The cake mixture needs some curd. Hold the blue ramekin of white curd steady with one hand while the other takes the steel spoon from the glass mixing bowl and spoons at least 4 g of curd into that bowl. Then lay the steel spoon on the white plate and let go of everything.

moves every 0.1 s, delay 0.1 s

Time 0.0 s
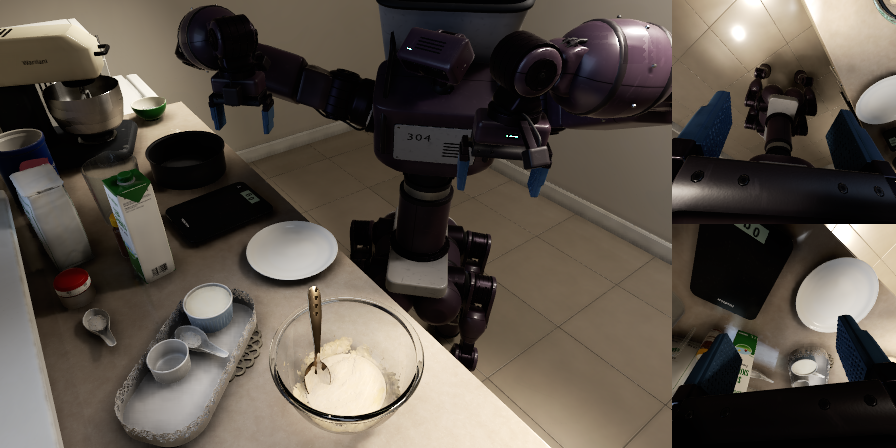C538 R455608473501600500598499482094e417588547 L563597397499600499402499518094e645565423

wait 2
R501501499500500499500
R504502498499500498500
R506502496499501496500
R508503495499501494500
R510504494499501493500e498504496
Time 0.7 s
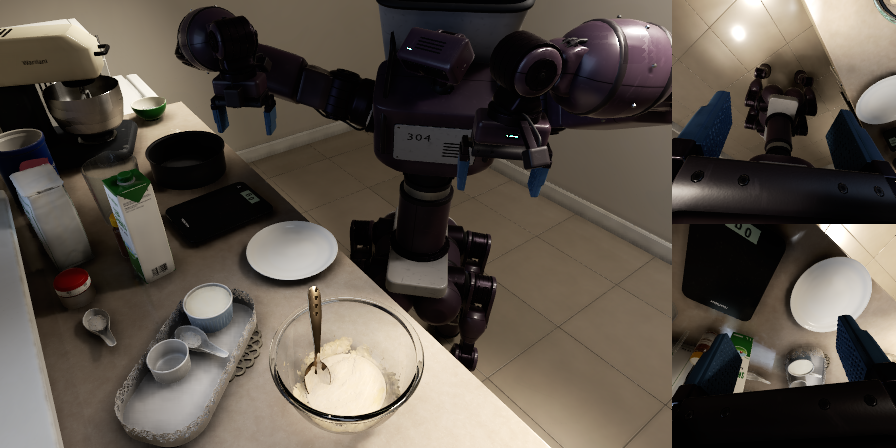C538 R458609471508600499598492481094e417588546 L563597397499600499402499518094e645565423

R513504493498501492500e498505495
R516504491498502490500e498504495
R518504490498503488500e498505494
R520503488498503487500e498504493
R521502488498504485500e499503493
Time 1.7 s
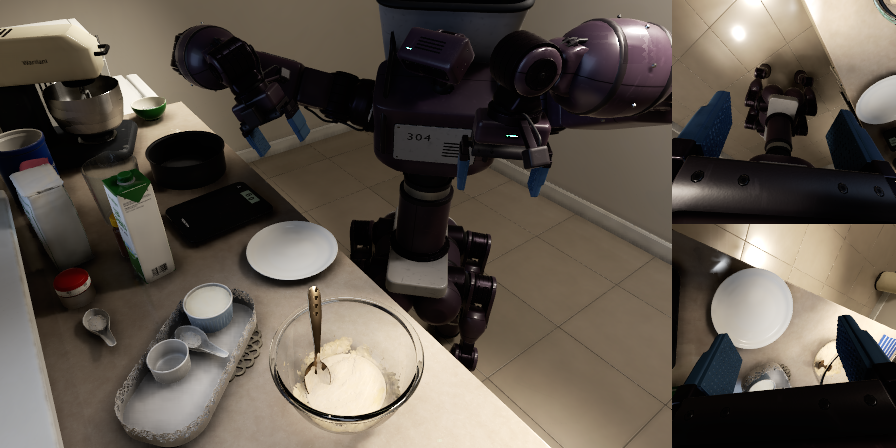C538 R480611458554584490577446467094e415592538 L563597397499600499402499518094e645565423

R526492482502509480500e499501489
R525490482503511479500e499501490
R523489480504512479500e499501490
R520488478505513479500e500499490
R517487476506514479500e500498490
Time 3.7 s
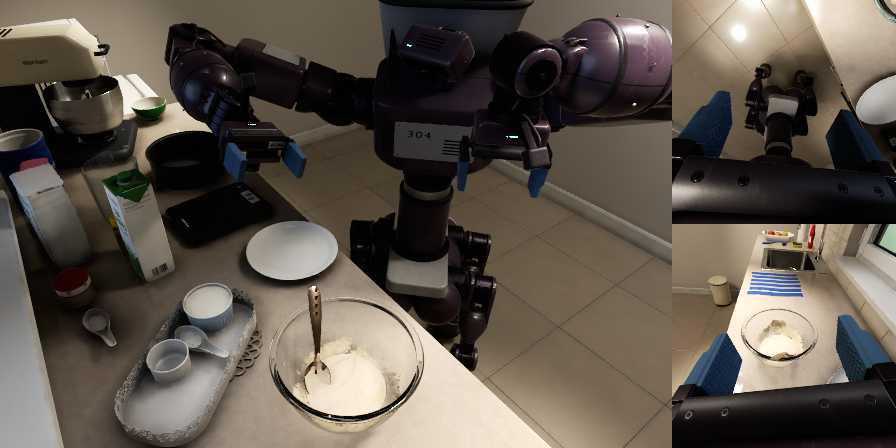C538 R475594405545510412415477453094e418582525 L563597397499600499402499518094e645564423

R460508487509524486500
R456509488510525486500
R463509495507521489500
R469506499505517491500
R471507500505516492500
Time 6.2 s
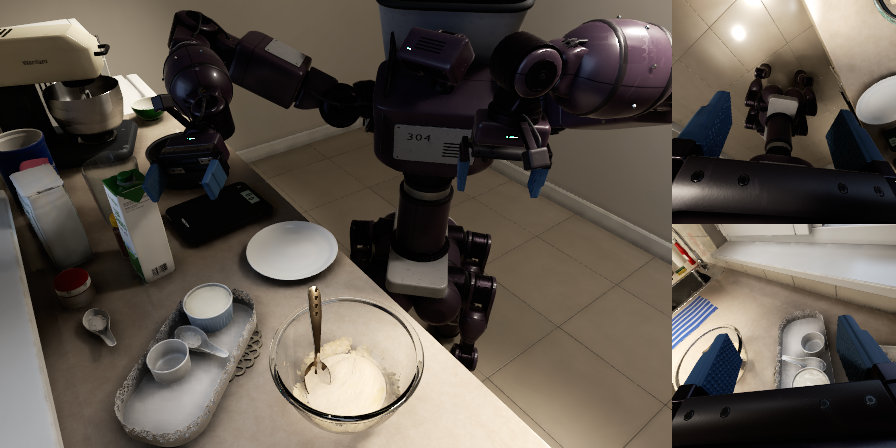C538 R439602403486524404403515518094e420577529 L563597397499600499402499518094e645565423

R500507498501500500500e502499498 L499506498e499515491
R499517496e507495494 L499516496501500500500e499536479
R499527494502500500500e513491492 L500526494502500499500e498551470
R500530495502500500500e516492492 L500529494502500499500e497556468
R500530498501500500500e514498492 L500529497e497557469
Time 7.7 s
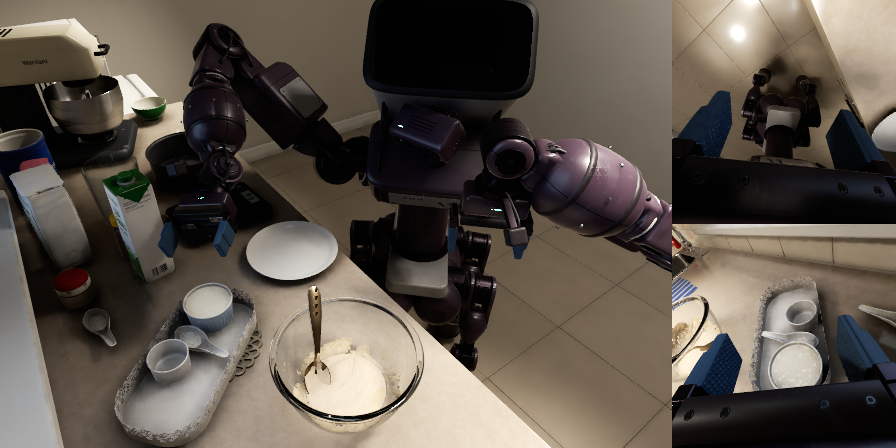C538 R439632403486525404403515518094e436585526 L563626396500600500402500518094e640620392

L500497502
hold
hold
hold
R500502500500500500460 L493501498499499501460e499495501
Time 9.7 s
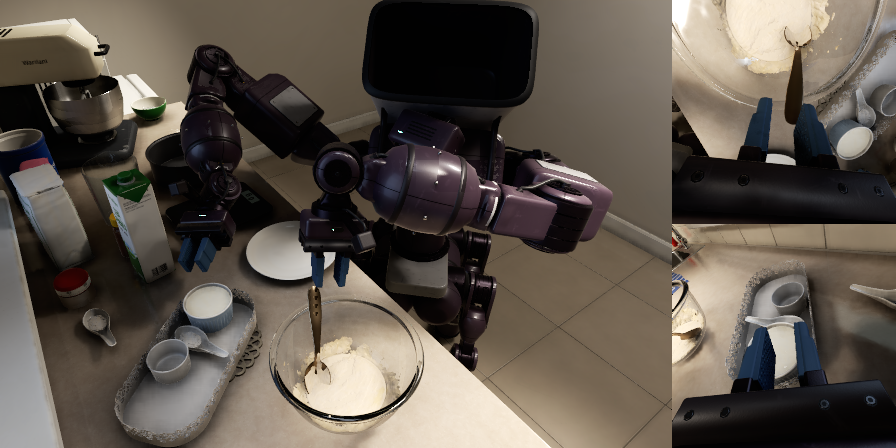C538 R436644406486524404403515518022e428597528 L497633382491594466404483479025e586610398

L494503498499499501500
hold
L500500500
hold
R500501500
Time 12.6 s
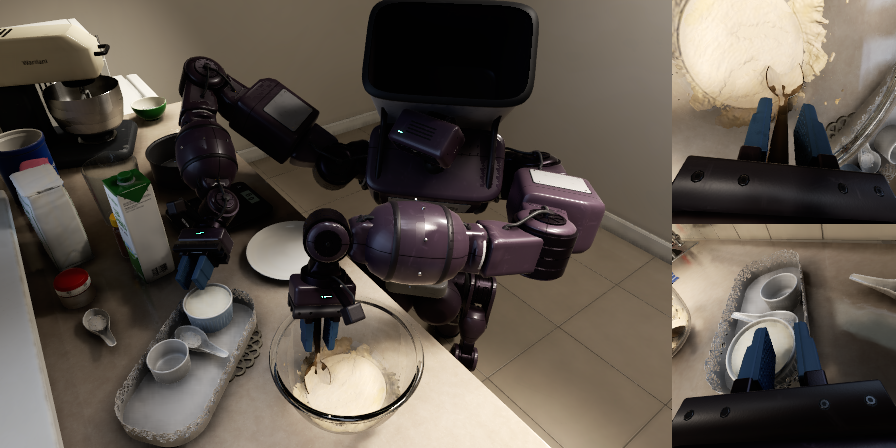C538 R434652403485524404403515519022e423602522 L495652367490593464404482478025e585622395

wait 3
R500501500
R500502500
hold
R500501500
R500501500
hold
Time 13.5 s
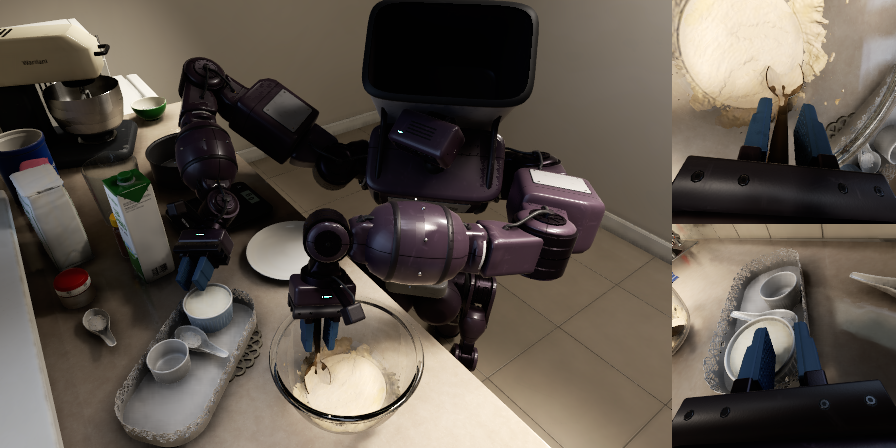C538 R434653403485524404403515519022e422602522 L495652367490593464404482478025e585622395

R500501500
R500501500
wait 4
R499501500
R500502500
R500502500
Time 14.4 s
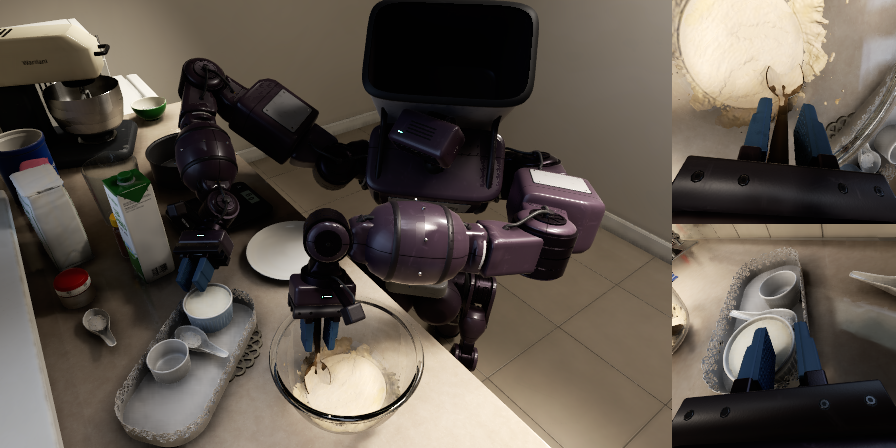C538 R434653403485524404403515519022e422602522 L495652367490593464404482478025e585622395

hold
hold
R500502500500500500488 L500500500500500500475
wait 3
R499503500501500500500
hold
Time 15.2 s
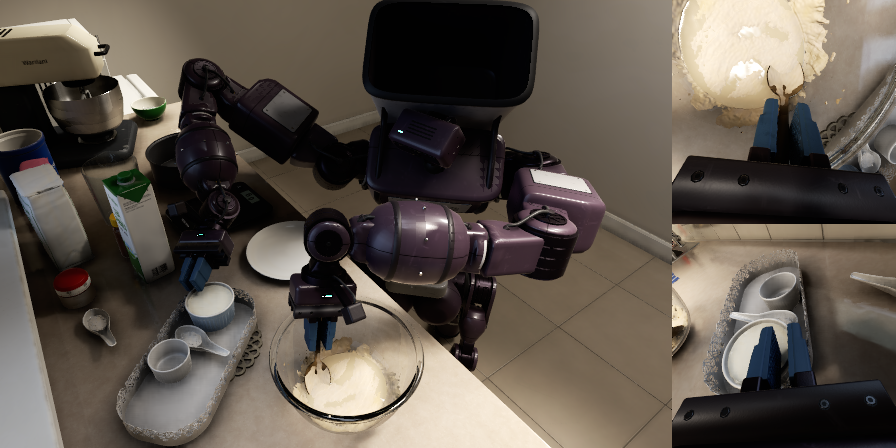C538 R434653402485523404403515519011e422603522 L495652368490593464404481478015e585622395

hold
hold
hold
L499497500
L500494499
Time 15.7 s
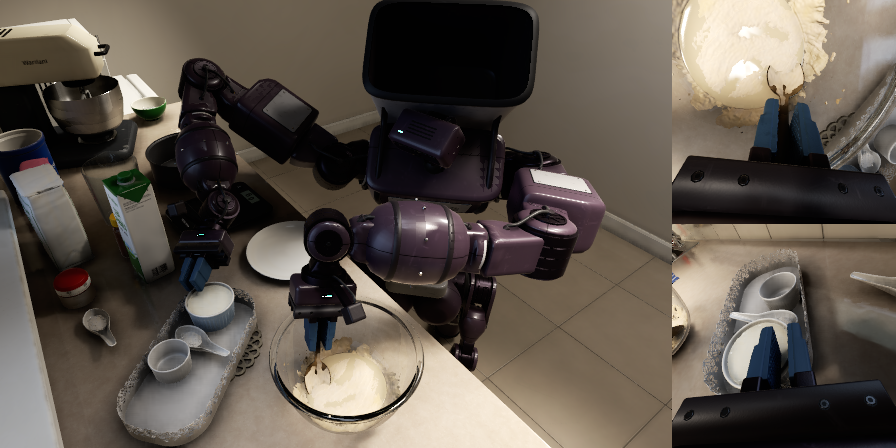C538 R434653402485524404403515519011e422603522 L495652368490593464404481477014e585621395

L501487499
L501482498499501499500
L500476498496503497500
L499474498492506495500
L498472499486510493500
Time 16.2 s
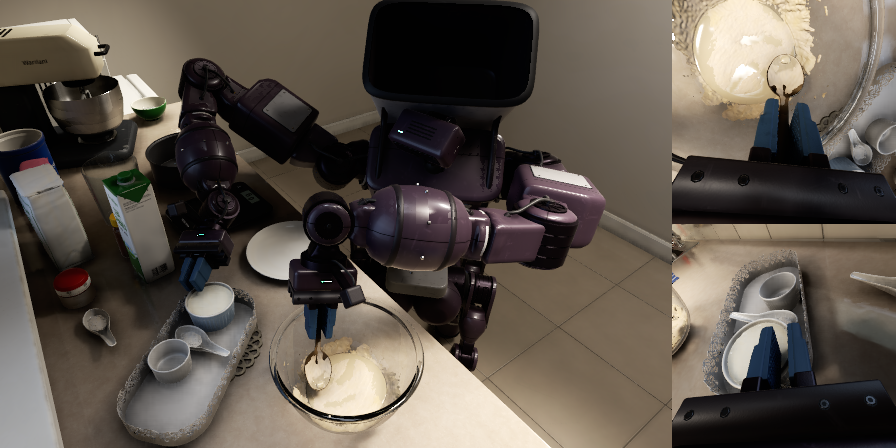C538 R434653402485524404403515519011e422603522 L496642367492591459403484483014e584615397

L496471501482513491500
L491473504480516491500
L485478508481520493500
L477485514484525496500e498500501
L471489519488528500500e498514495
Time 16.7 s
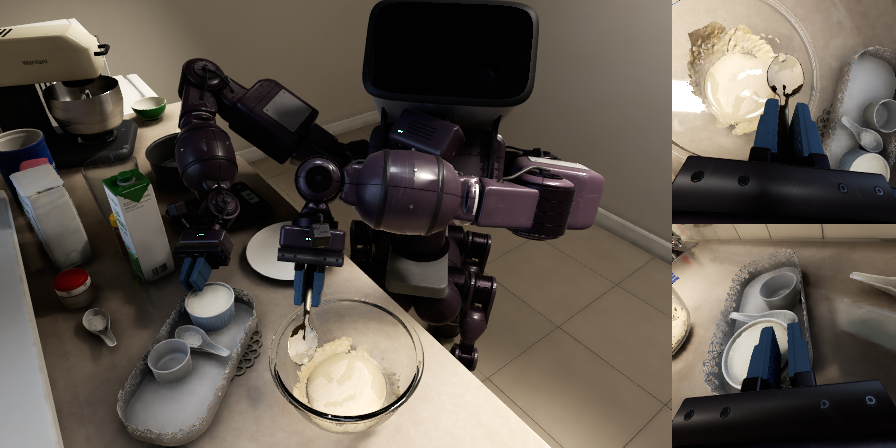C538 R434653402485524404403515519011e422603522 L487628372481573434403498526014e582607401

L466495523491531502500e497520493
L464498526493532502500e496515496
L462502529496533501500e494514498
L462505530500533500500e490513500
L464510530503531497500
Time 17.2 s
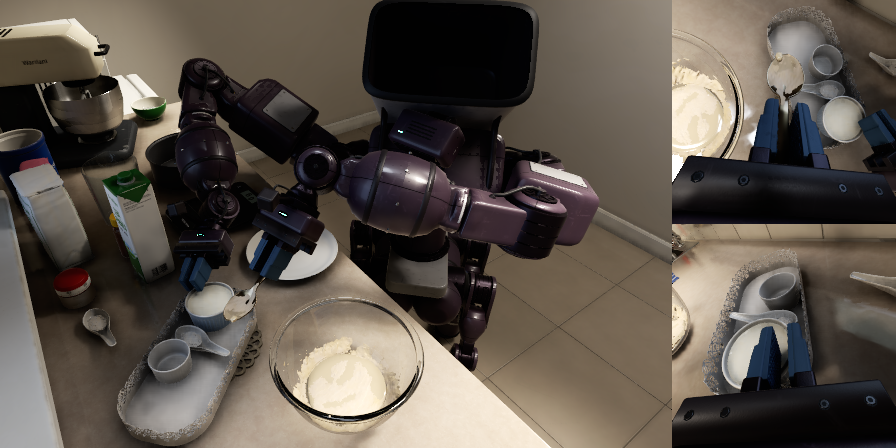C538 R434653402485524404403515519011e422603522 L468628387444568452435501576014e578616399

L466512529504529494500
L471513526506524491500
L477514521507517488500
L484513516507511486500
L489511512506506486500
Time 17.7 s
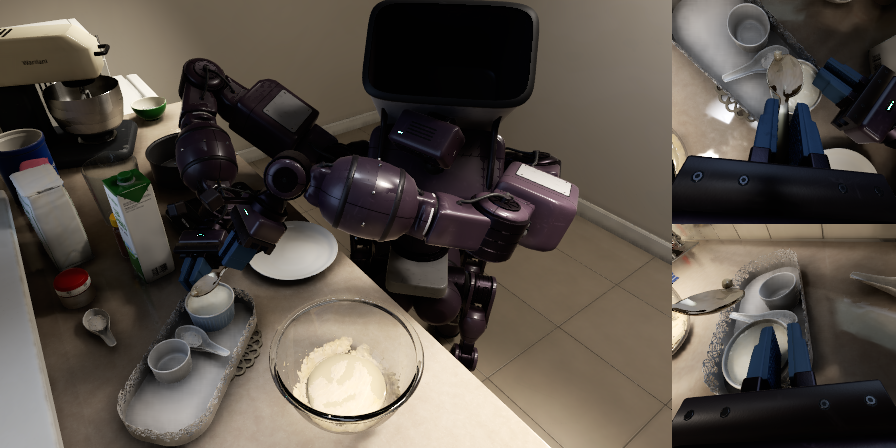C538 R434653402485524404403515519011e422603522 L455635398448583480464500593014e564620406

L494508508504503489500
L496506505503502493500e486494512
L498503501501501496500
hold
hold
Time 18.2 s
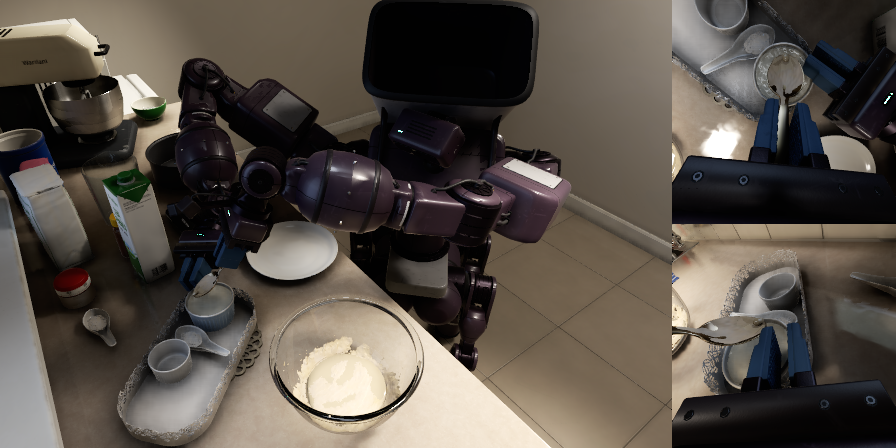C538 R434653403485524404403515519011e422603522 L454637400456588484467500594014e558618412

hold
hold
hold
L499500499
hold
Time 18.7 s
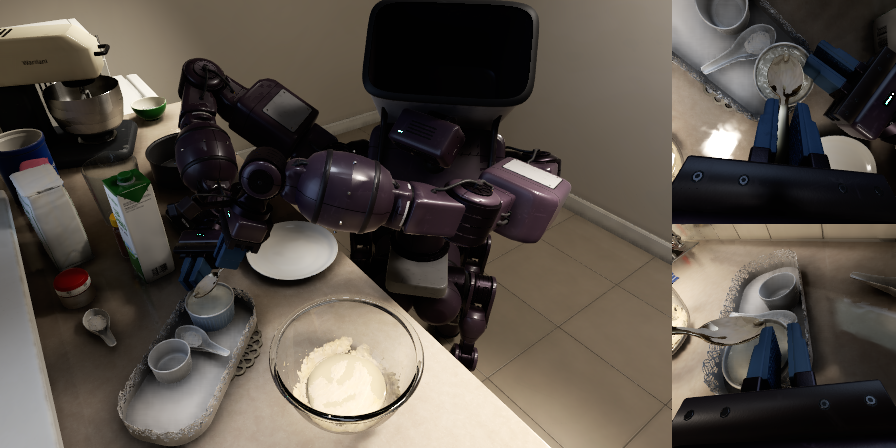C538 R434653403485524404403515519011e422602522 L454637400456588484467500594014e558618412

hold
hold
hold
hold
L500501499
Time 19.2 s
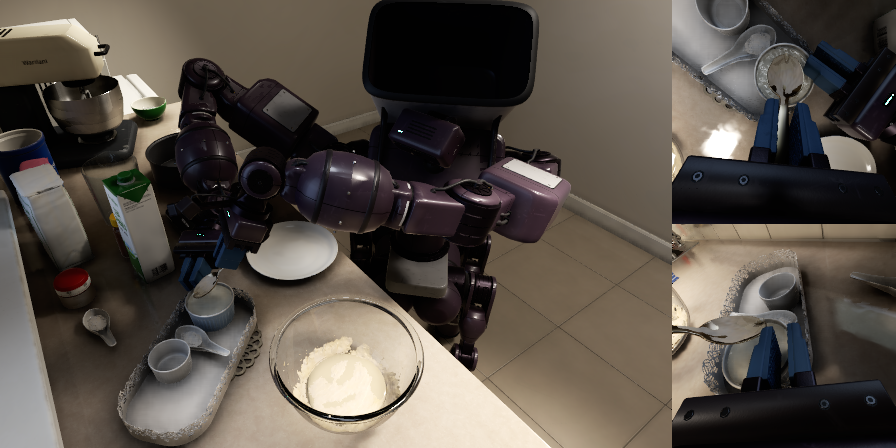C538 R434653403485524404403515519011e422602522 L454637400456588484467500594014e558618412

hold
hold
hold
hold
hold
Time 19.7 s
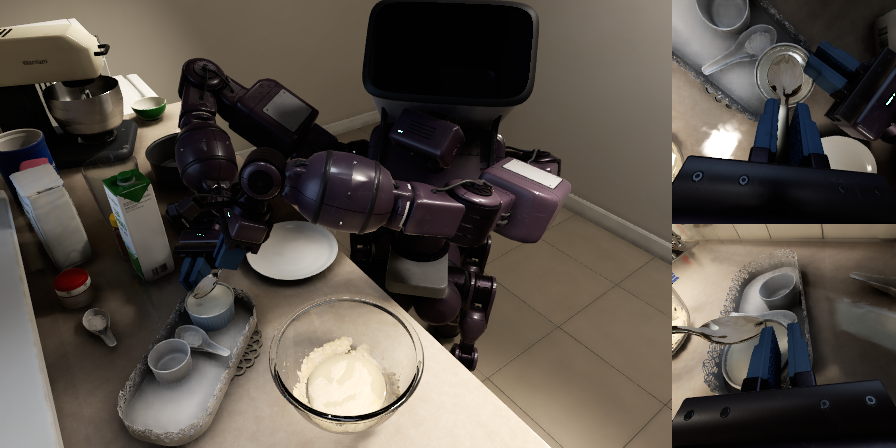C538 R434653403485524404403515519011e422602522 L454637400456588484467500594014e558618411

hold
hold
hold
hold
L499502500
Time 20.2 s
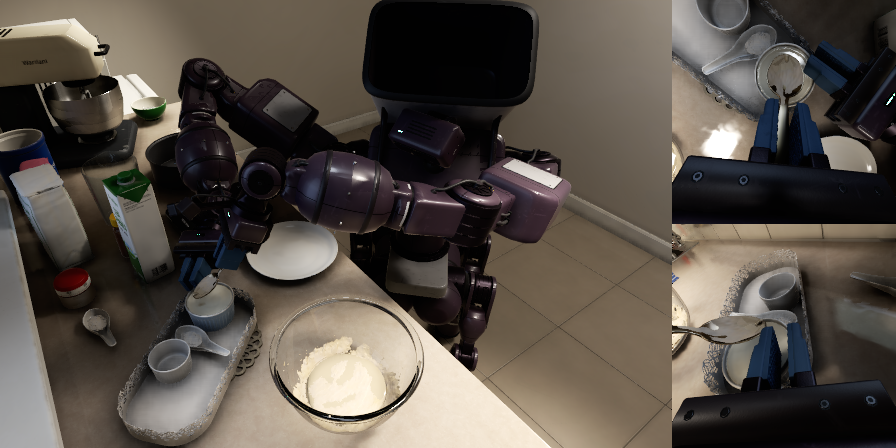C538 R434653403485524404403515519011e422602522 L454637400456588484467500594014e558618411

L499505500e502499499
L500510500501500500500e502497498
L500513499e503501497
L500515500e502502497
L500519500500500499500e502503497
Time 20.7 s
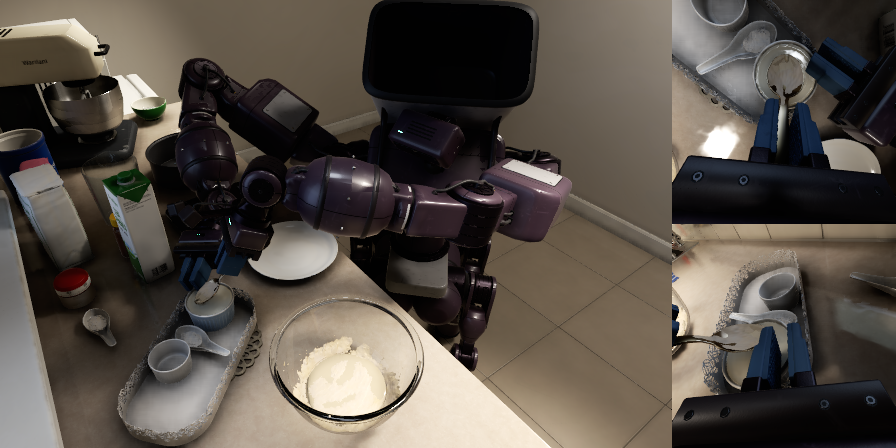C538 R434653403485524404403515519011e422602522 L454643400456588485467500594014e559618410

L500519499e502500498
L500519499
L500515499499500502500
L501513499499500504500e508511490
L502509499498500508500e513511486
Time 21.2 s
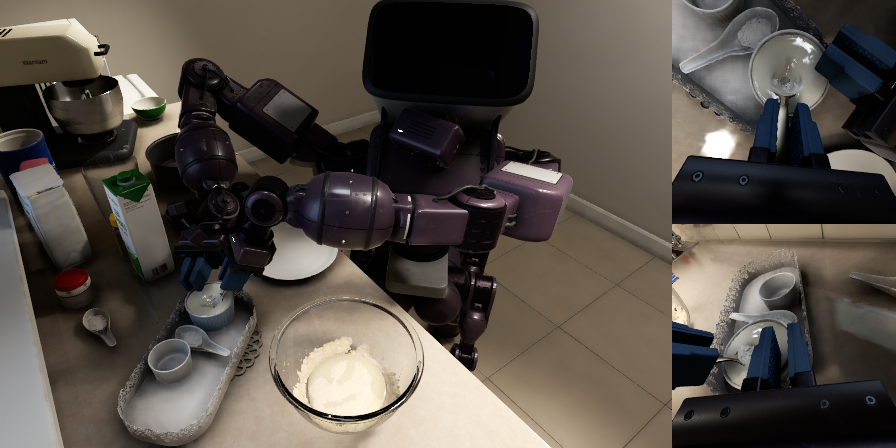C538 R434653403485524404403515519011e422602522 L454652399452586483467500594015e562621408

L502505500496500511500
L503501500495499513500
L503500501495499514500
L503499501495500515500
L503497501495500516500
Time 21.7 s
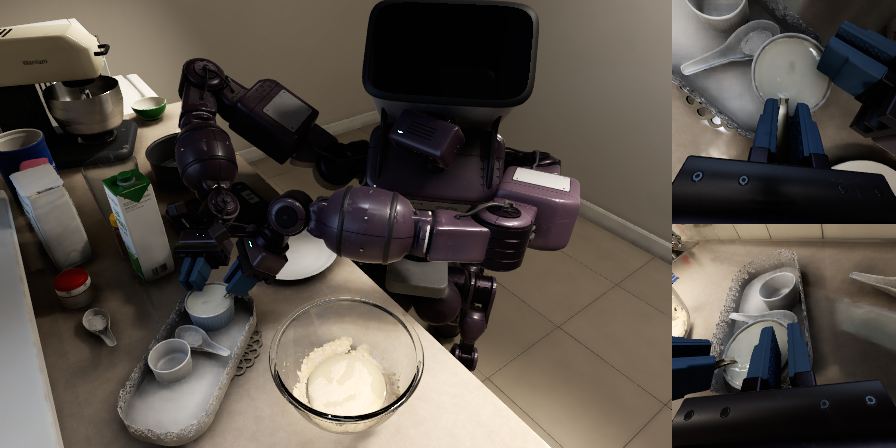C538 R434653403485524404403515519011e422602522 L456653400434572476466500594015e572624400

L503494501495500516500
L503493500494500516500
L502489500495500515500
L502486501496500512500
L501484500497500509500
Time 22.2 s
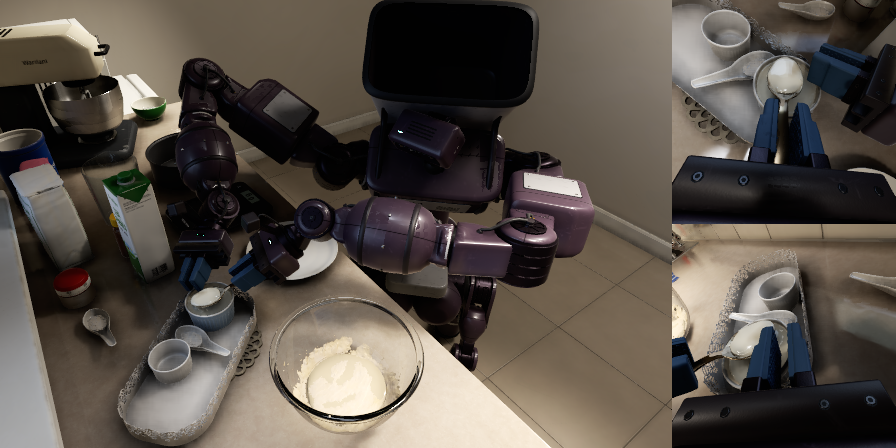C538 R434653403485524404403515519011e422602522 L458647401418549471466500594015e580627395

L501485500497500507500
L500489499498500505500
L500493500499500503500
hold
hold
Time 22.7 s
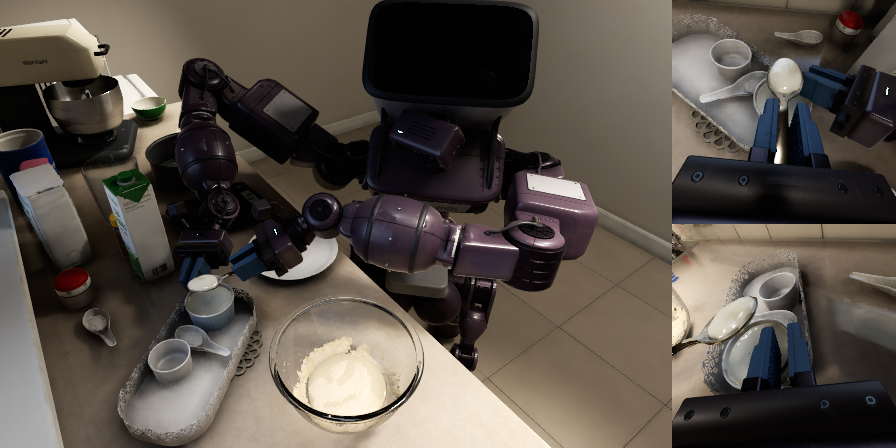C538 R434653403485524404403515519011e422602522 L458642401414541470467500594015e582627394

hold
hold
hold
hold
hold
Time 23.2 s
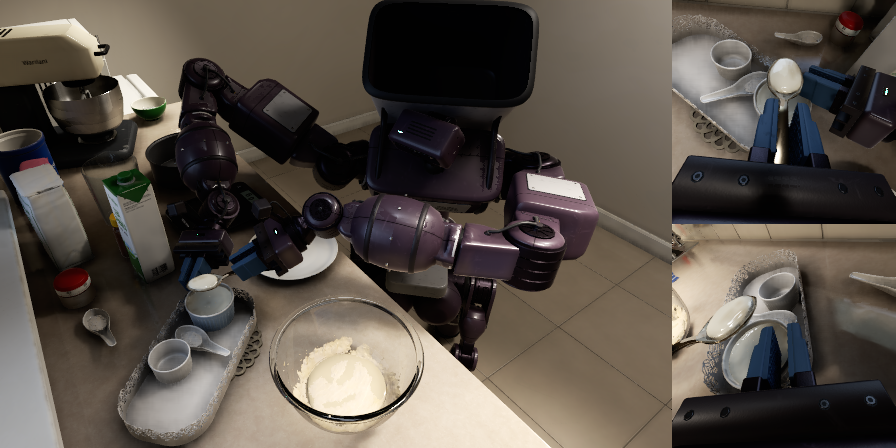C538 R434653403485524404403515519011e422602522 L458642401414541470467500594015e582627394

hold
hold
hold
hold
hold
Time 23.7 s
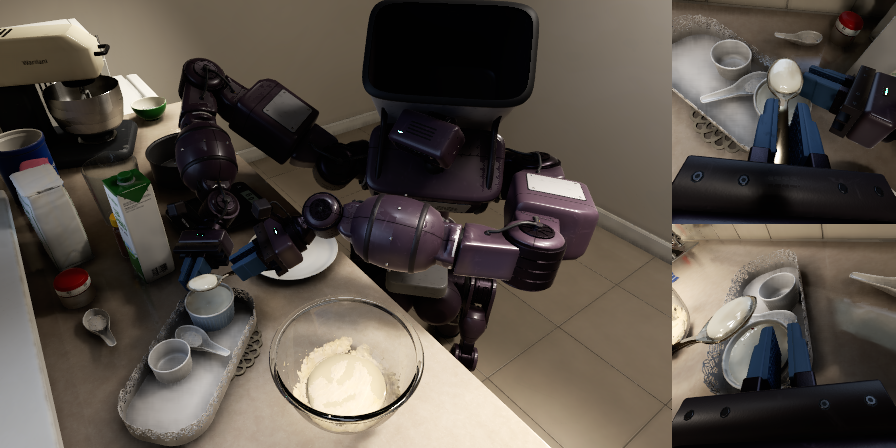C538 R434653403485524404403515519011e422602522 L458642401414541469467500594015e582627394

hold
hold
hold
hold
hold
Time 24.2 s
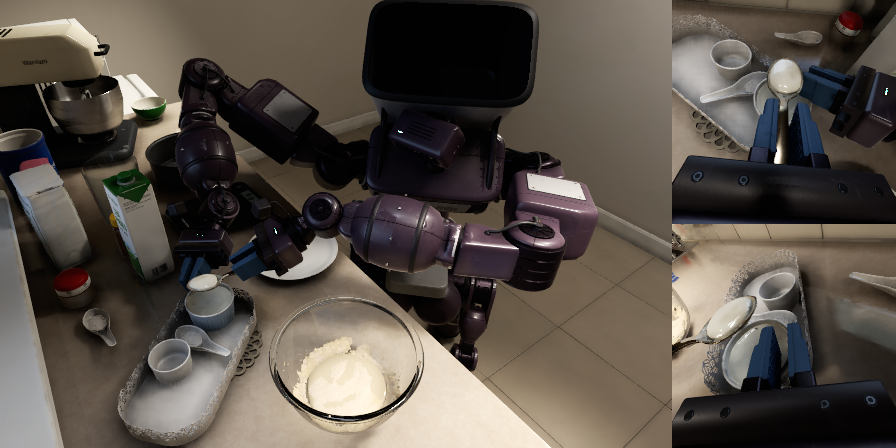C538 R434653403485524404403515519011e422602522 L458642401414541470467500594015e582627394

hold
hold
hold
hold
hold
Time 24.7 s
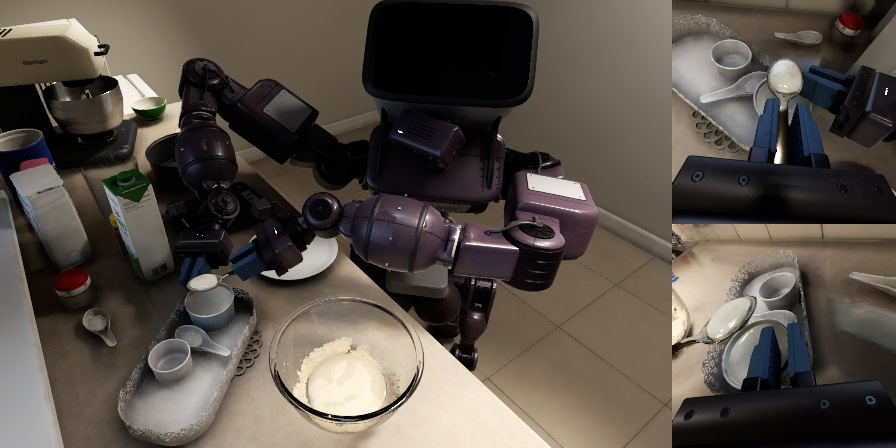C538 R434653403485524404403515519011e422602522 L458642401414541470467500594015e582627394

hold
hold
hold
hold
hold
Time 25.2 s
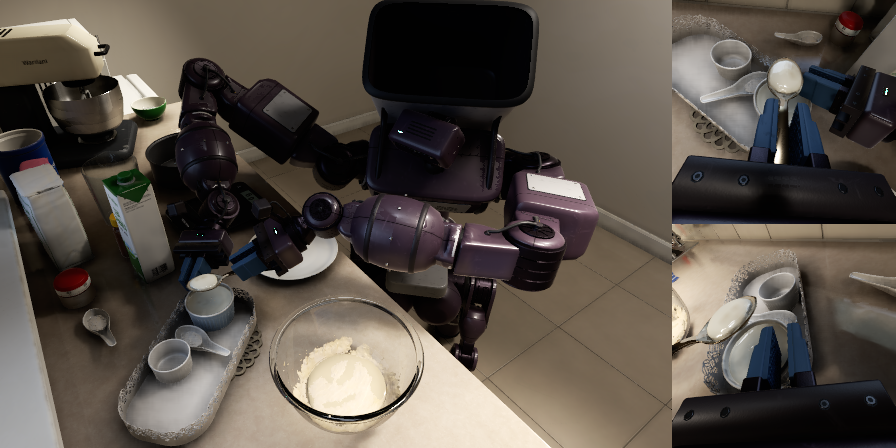C538 R434653403485524404403515519011e422602522 L458642401414541470467500594015e582627394

hold
hold
hold
hold
hold
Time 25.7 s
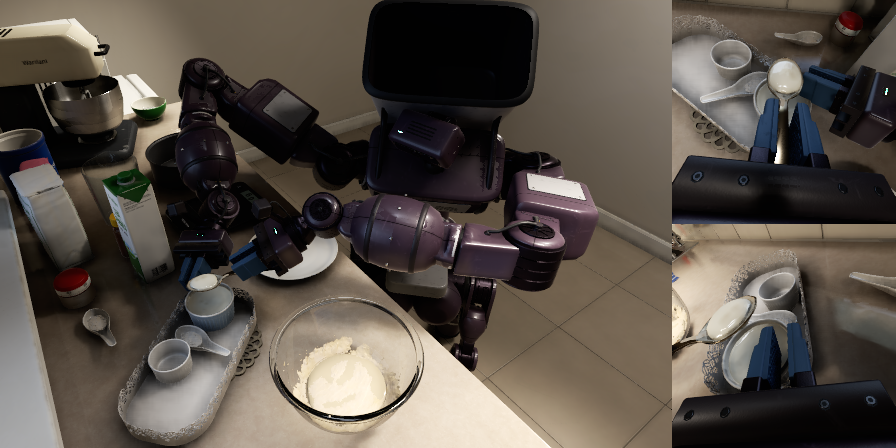C538 R434653403485524404403515519011e422602522 L458642401414541469467500594014e582627394

L501498499
L502496498
L504493497500499501500
L507490496500498501500
L510487494500498501500
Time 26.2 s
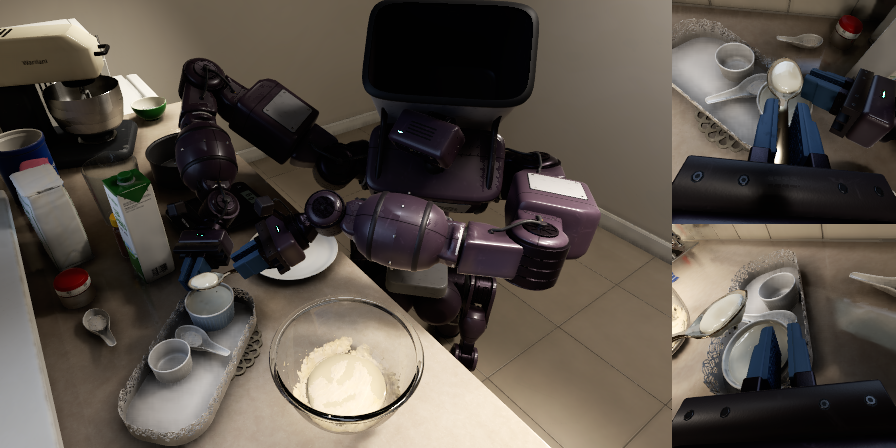C538 R434653403485524404403515519011e422602522 L460639400414540468465500594015e584626394

L513484493499497500500
L518484491499495500500
L522484489500493500500
L527486486500491500500
L530488484500490500500
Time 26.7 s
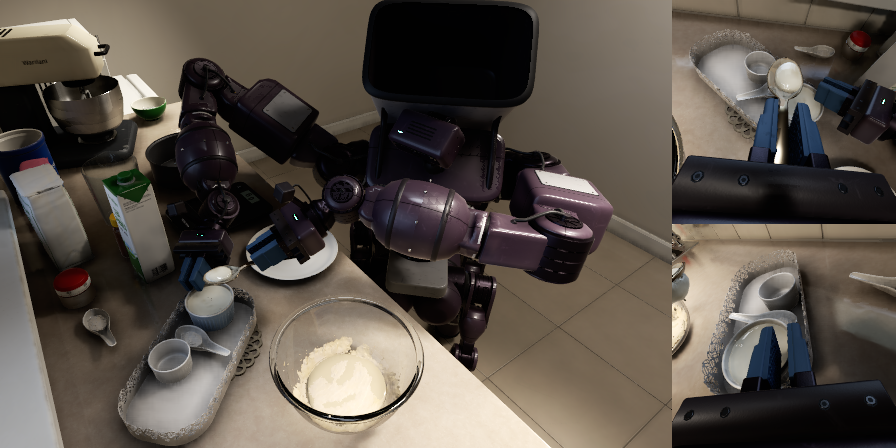C538 R434653403485524404403515519011e422602522 L471630395418540459455500589015e592621392

L534492482501488500500
L537494481501486499500
L538496480501486498500
L537497480502487497500
L536499479504489495500e526490500
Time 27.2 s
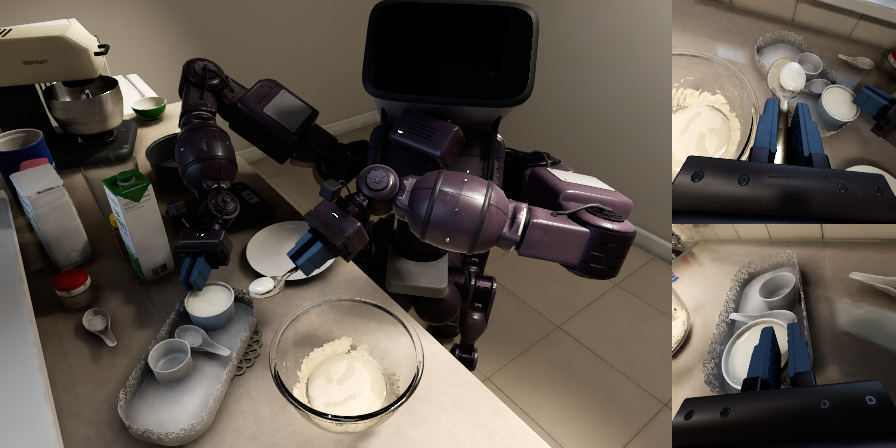C538 R434653403485524404403515519011e422602522 L491627385431542441435500576015e606617390

L535500480506490494500e525489501
L531502480508492492500
L525506481510494490500
L519506483512496488500
L514506484515497486500
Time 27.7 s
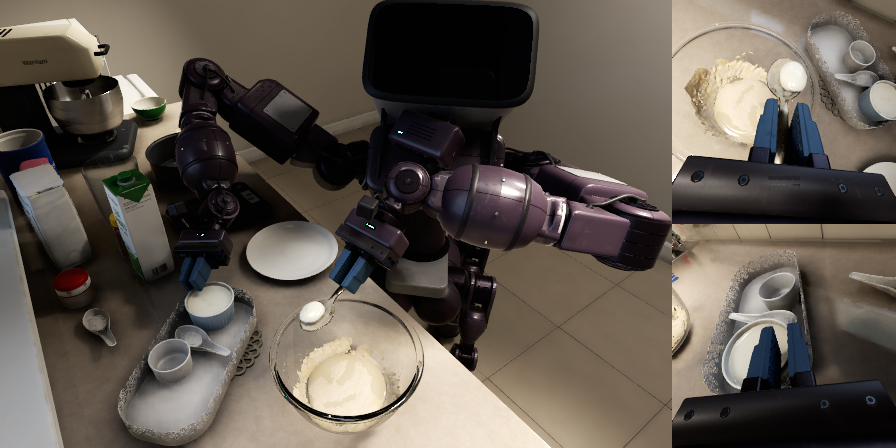C538 R434653403485524404403515519011e422602522 L507628374447562442425499567015e616613391

L507507485517498484500
L502508487519499483500
L499507489520500482500
L498507489521500482500
L497507489521500482500
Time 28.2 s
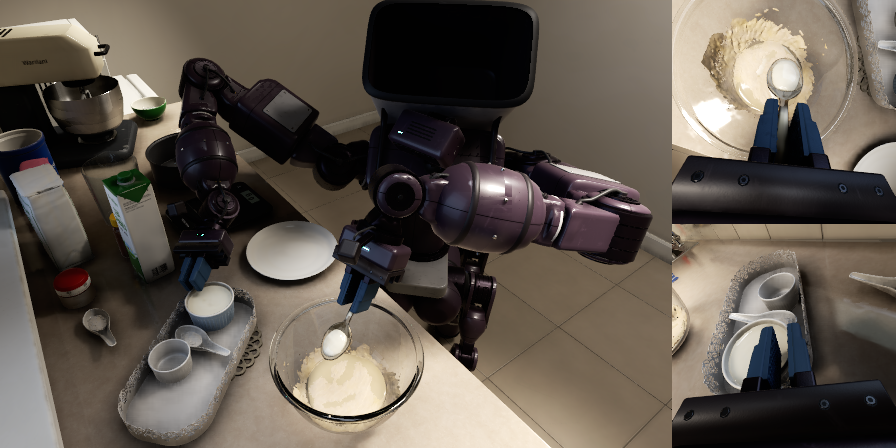C538 R434653403485524404403515519011e422602522 L508632367473591469424500565015e604611393

L498506490520500482500
L498504491519500483500
L498504491517500485500
L498504492513500488500
L499503494510500491500
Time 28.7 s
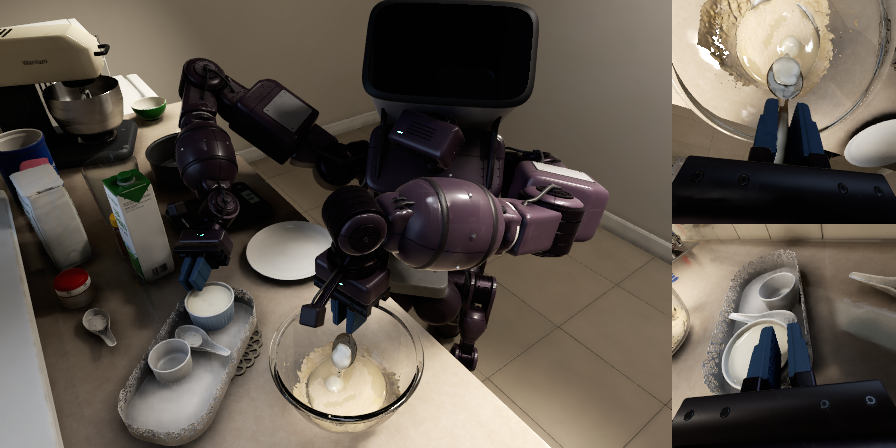C538 R434653403485524404403515519011e422602522 L508635363502600502424500565015e582612399

L499501496506500494500
L499501497504500497500
hold
hold
hold
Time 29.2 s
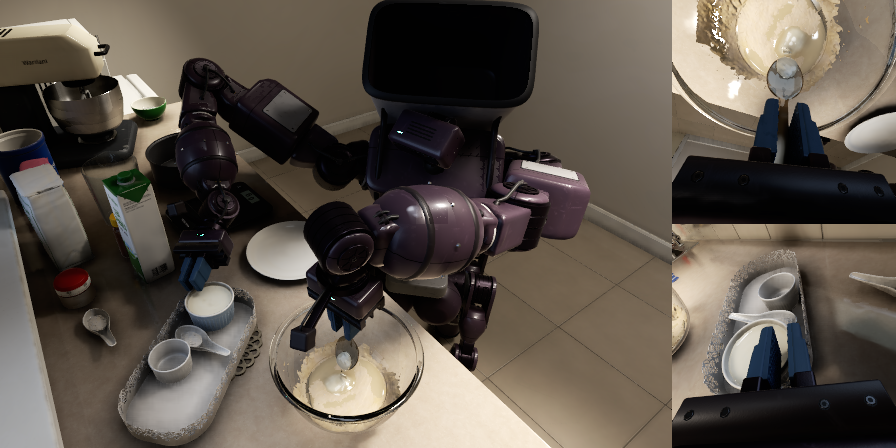C538 R434653403485524404403515519011e422602522 L508635362507599510424499565014e575613402

hold
hold
hold
hold
hold
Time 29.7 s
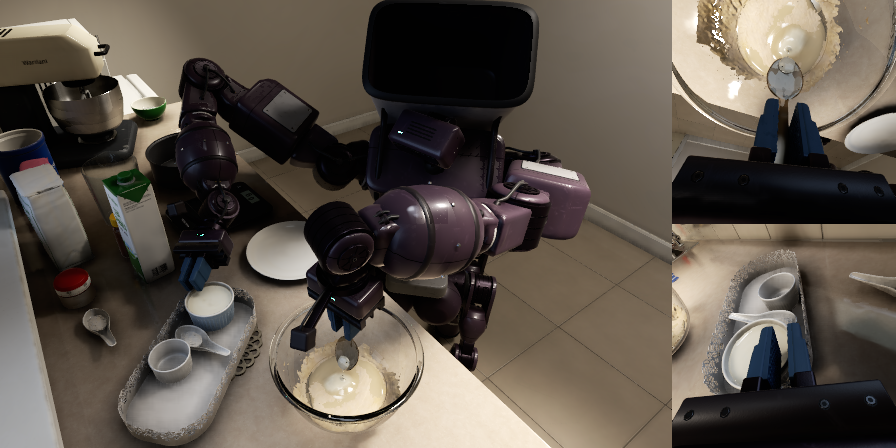C538 R434653403485524404403515519011e422602522 L508635362507599509424499565014e575613402

hold
hold
hold
hold
hold
